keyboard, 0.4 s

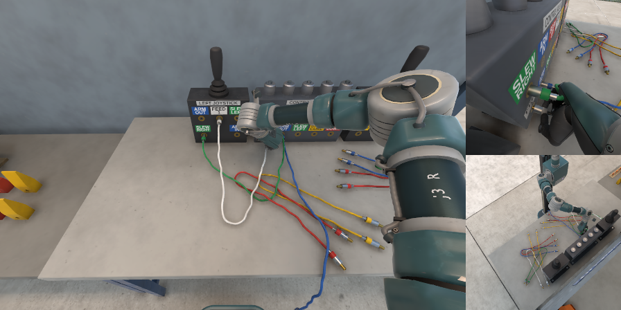R 125 484 533, -15 86 49, 98 17 -1, 2, tips 13 36 106, 18 60 110, 6 45 63, -10 42 56, -22 42 51. Base. Head 0 47. Camera 522, 0 73 68, 100 0 0

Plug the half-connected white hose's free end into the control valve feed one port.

> d6 f2 s9 x2 B 1 0 0.1
